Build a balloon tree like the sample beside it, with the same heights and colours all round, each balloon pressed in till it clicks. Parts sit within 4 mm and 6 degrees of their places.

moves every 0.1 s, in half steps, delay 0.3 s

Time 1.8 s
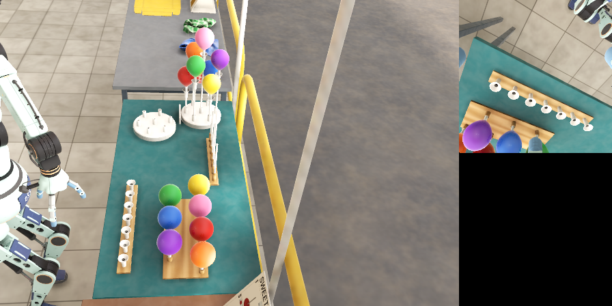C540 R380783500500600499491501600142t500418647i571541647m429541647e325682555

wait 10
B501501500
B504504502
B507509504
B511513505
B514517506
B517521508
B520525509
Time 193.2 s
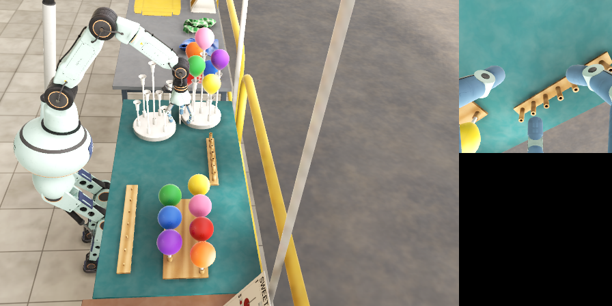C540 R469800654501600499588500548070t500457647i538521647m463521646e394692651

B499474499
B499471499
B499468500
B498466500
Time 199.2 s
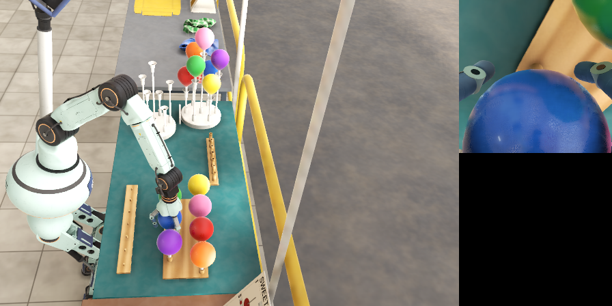C540 R469841532501600499600499508083t500447647i543525647m460523646e423710562

Rt500505500i495498500m504498500
Rt500505500i495498500m504498500
Rt500505500i496498500m504498500
Rt500505500i496497500m504498500
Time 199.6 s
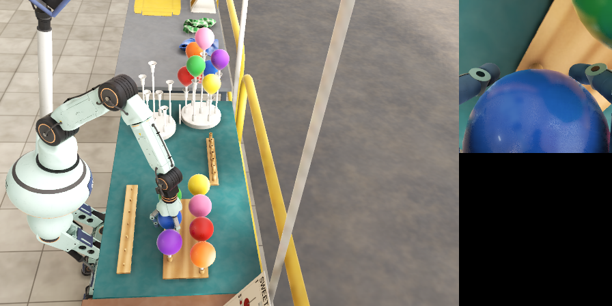C540 R469840532501600499600499508073t500453647i539522647m464521646e423710562

Rt500505500i496497500m504498500
Rt500505500i496497500m504498500
Rt500505500i500501500m499500500
Rt500502500i498499500m501499500
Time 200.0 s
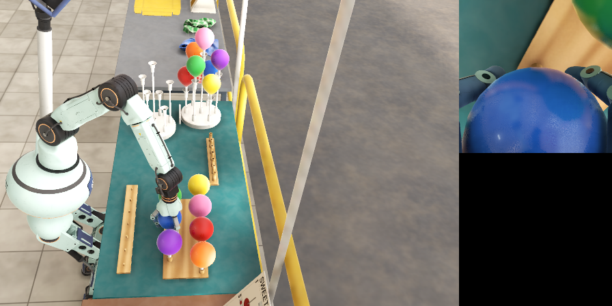C540 R469840532501600499600499508062t500459647i534520647m468519646e423710562

Rt500504499i493497499m506496499
Rt500507498i488493497m511494497
Rt500508498m511494497
Rt500508498i493495498
R500496500
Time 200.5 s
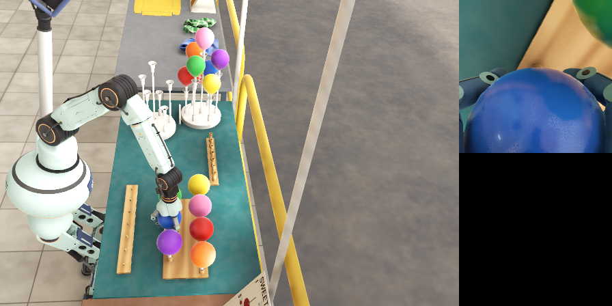C540 R469840532501600499600499508054t500463646i529517646m471517646e423710562

R500480500
R500460500t500506499i493496498
R500446500
R498436501
R500420500
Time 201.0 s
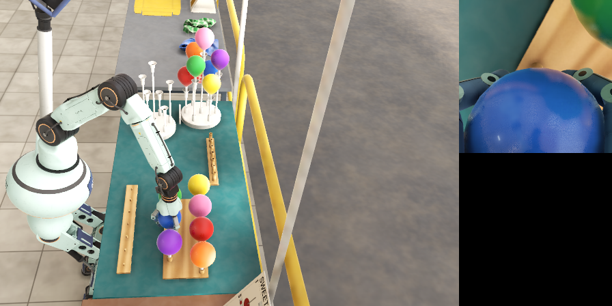C540 R469837532501600499600499508051t500465646i529516646m472516646e421707563

R500406500
R500396500
R500394500
R502392499
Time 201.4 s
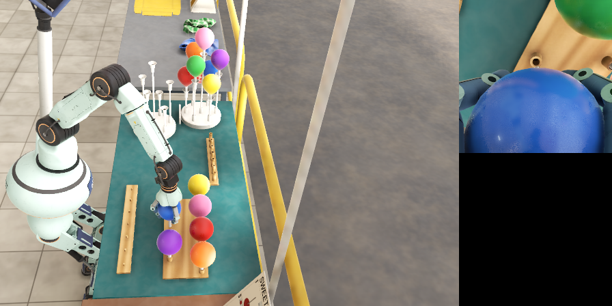C540 R469821532501600499600499509051t500465646i529516646m472516646e413699568

R500392500
R500394500
R500394500
R500392500
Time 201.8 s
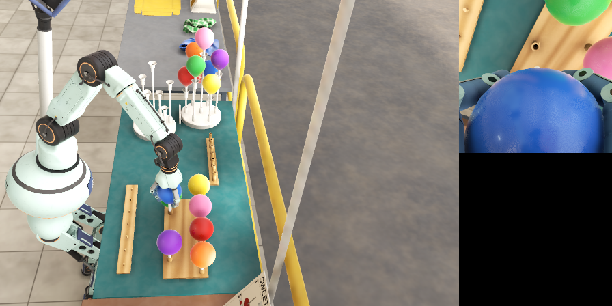C540 R468797532501600499600499508051t500465646i529516646m472516646e402691573

R500392500
R502392499
R501392502
R504400507500504500500
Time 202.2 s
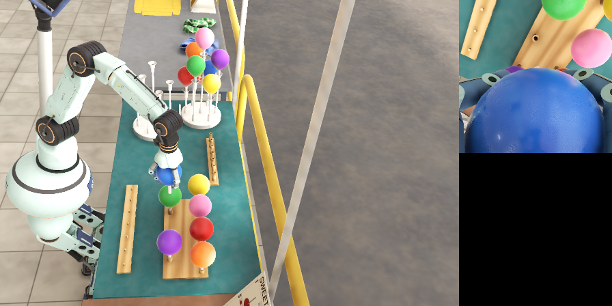C540 R468774532501600499600499508051t500465646i529516646m472516646e395686576

R509410519500506500500
R519430547500508500500
R530454572500512500500
R537478589501514502500t500504499i492497498m509495497
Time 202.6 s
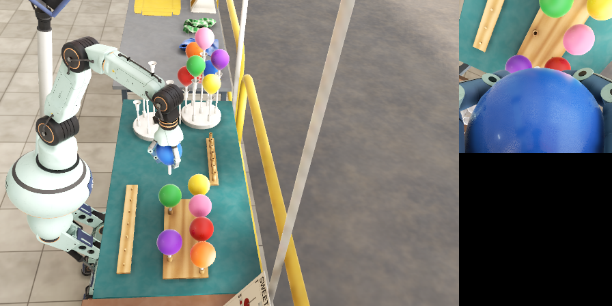C540 R468750534501600499600499506051t500465646i529516646m472516646e393685578

R539494598501514502500
R542504601502514499500
R541508602502516499500
R539508601502518499500
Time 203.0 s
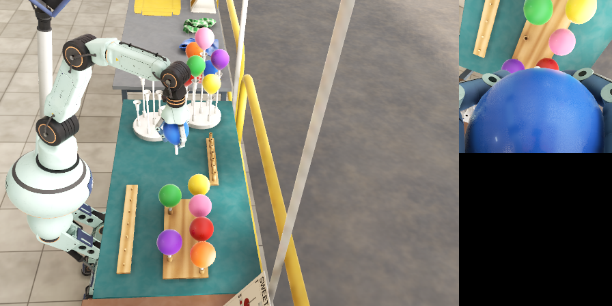C540 R475742550500600499600499497050t500466646i529517646m472516646e394685582

R541508599502518499500
R541508599502518499500
R539508601502518499500
R538508602503518500500
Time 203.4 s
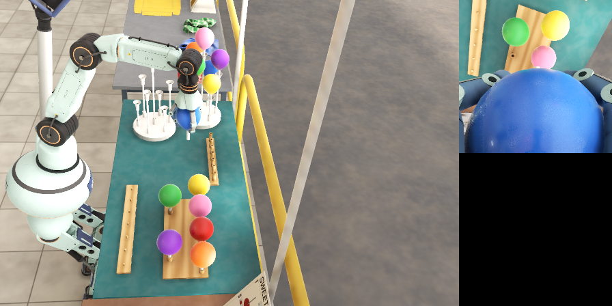C540 R484743573501600499599499484051t500465645i529517646m472516646e399687587

R535506605503520500500
R530508606502522499500
R522508605502520499500
R515508606502520499500
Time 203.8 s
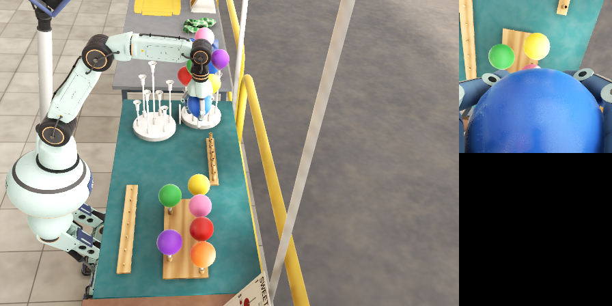C540 R493744595501600499596499470051t500465646i529517646m472516646e407692593

R509508606500520500500
R502508607500522500500
R496508609502522499500
R485508608503522500500
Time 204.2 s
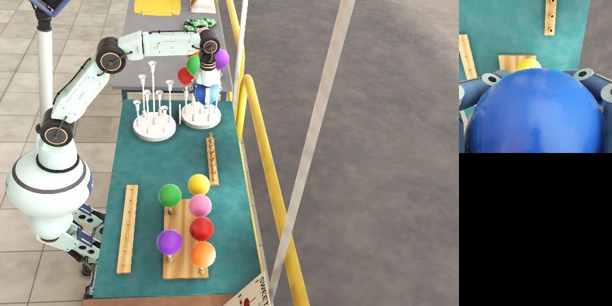C540 R497746619501600499590498456051t500465646i529517646m472516646e413698602

R478508606503522500500
R471508604502520499500
R466508601500520500500
R457506600501522502500
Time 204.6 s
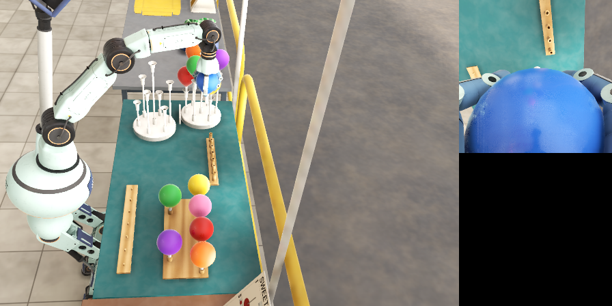C540 R495748643501600499581499441051t500465646i529517646m472516646e415703612

R452508594503522500500
R444506591502520499500
R439506589500520500500
R435506587501520502500
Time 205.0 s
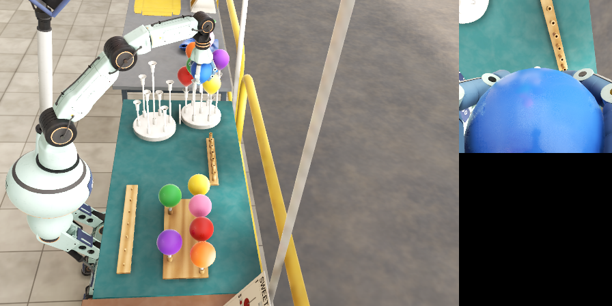C540 R487750665501600500570499429051t500465646i529517646m472516646e413704622

R434508583501518502500
R430506581502518499500
R429508583502518499500
R429508583501518502500
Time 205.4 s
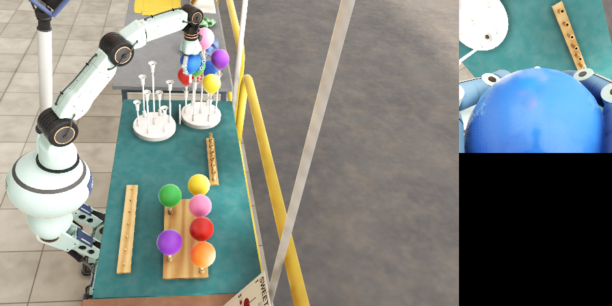C540 R473751685501600500558499419051t500465646i529517646m472516646e407704630

R431508583501518502500
R430506581500516500500
R430508581500516500500
R432518580501514502500
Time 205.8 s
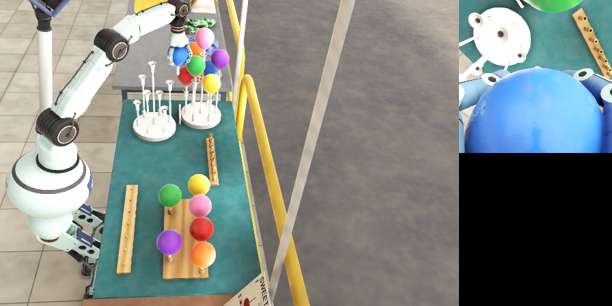C540 R457753703501600500546499411051t500465646i529517646m472516646e402706638

R436532576501514502500
R449554560501512502500i494496498m510495496
R464574541500510500500
R483590520500506500500
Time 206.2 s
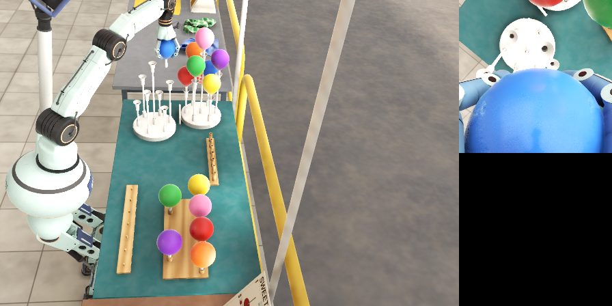C540 R442756721501600500536500407051t500465646i529517646m472516646e397714650

R495602507
R502600499m508495497
R502588499
R500566500
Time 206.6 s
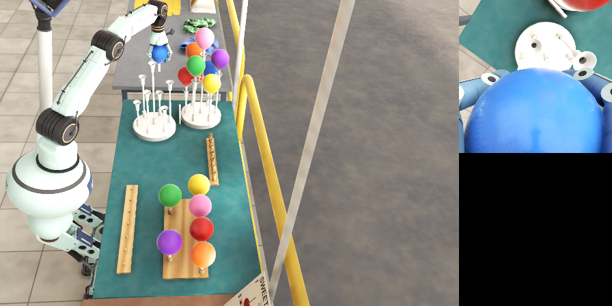C540 R435774729501600499530499405051t500465646i529516646m473516645e395715652

R500542500
R502520499
hold
R500500500
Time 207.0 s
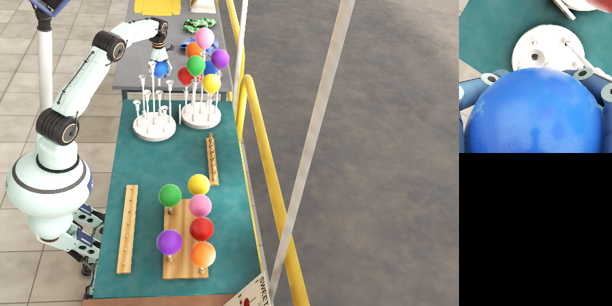C540 R435791729501600500530499405051t500465646i529516646m473516645e396716652

hold
R498504501
R498518501
R497536503
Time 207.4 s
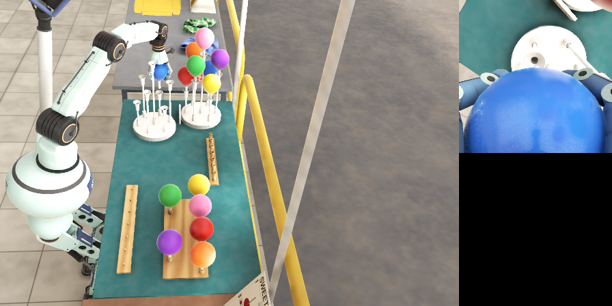C540 R436792729501600500530500405052t500464646i529516646m472516645e396716652

R497542503
R498538501
R502530499
R502526499
